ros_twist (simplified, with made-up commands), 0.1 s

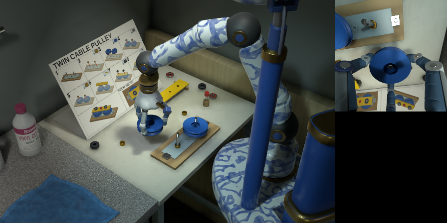R 330 333 91, 0 0 -100, 15 99 1, 78, tips 0 -51 146, 40 22 146, -39 22 146. Base. Camera -831 706 1130, 73 -28 -63, -35 -94 0

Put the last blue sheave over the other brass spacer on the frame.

twist: {linear: {x: -0.147, y: -0.153, z: 0.064}, angular: {x: 0.00, y: 0.03, z: 0.10}}
gripper: {position: 0.063}
thumb: {thumb_x: 0.000, thumb_y: 0.000, thumb_z: 0.000}
index: {index_x: 0.000, index_y: 0.000, index_z: 0.000}
middle: {middle_x: 0.000, middle_y: 0.000, middle_z: 0.000}
cmd_vel: {linear: {x: 0.000, y: 0.000}, angular: {z: 0.00}}
